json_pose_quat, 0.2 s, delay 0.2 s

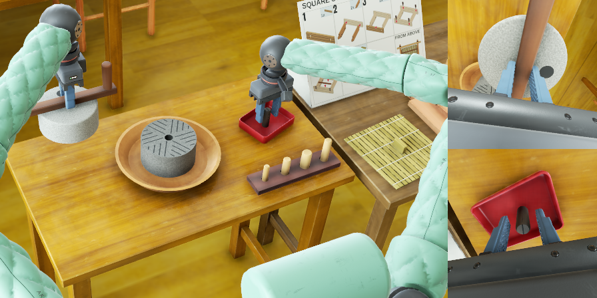R 795 -504 846, 0 1 -100, 0 100 1, 42. L 920 11 1028, 0 0 -100, 99 -12 0, 24. Camera -312 531 2189, 55 -45 -70, -57 -82 8
{"right": {"position": [0.795, -0.504, 0.846], "rotation": [0.002, 0.000, -1.000, -0.003], "gripper": 0.042}, "left": {"position": [0.920, 0.011, 1.028], "rotation": [0.002, -0.747, -0.665, 0.000], "gripper": 0.024}}

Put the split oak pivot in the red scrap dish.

{"right": {"position": [0.794, -0.504, 0.880], "rotation": [0.001, -0.001, -1.000, -0.003]}, "left": {"position": [0.920, 0.011, 1.039], "rotation": [0.001, -0.747, -0.665, 0.000], "gripper": 0.000}}
